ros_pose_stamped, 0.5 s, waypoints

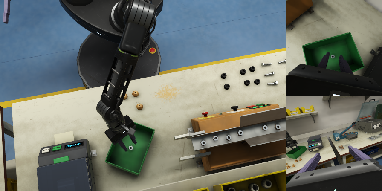R 451 -261 280, 81 51 -28, 54 -84 4, 110. L 541 475 86, 12 38 -92, 95 -31 0, 38. Camera 704 634 1337, -28 -17 -94, -54 84 1
right_pose: {position: {x: 0.4506, y: -0.2609, z: 0.2797}, orientation: {x: -0.765, y: -0.238, z: -0.579, w: 0.152}}
right_gripper: {position: 0.1100}
left_pose: {position: {x: 0.5412, y: 0.4748, z: 0.0864}, orientation: {x: -0.791, y: -0.577, z: -0.166, w: 0.122}}
left_gripper: {position: 0.0377}

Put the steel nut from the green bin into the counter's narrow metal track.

right_pose: {position: {x: 0.4507, y: -0.2607, z: 0.2797}, orientation: {x: -0.764, y: -0.238, z: -0.579, w: 0.152}}
left_pose: {position: {x: 0.5419, y: 0.4814, z: 0.0216}, orientation: {x: -0.786, y: -0.581, z: -0.168, w: 0.126}}
